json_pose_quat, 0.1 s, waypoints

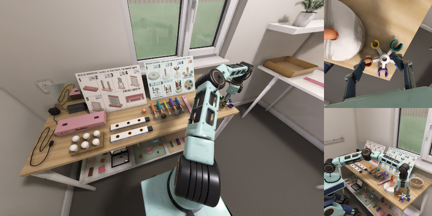R 422 -541 38, 1 -1 -100, 59 -81 1, 91. Base. Head -18 47. Camera -4 110 623, 65 -21 -73, -31 -95 0
{"arm": {"position": [0.422, -0.541, 0.038], "rotation": [0.004, 0.951, 0.308, 0.003], "gripper": 0.091}, "base": [0.000, 0.000, 0.000], "head": [-0.318, 0.814]}

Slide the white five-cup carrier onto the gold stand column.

{"arm": {"position": [0.408, -0.525, 0.088], "rotation": [0.002, 0.977, 0.212, 0.000], "gripper": 0.075}, "base": [0.000, 0.000, -0.001], "head": [-0.316, 0.815]}
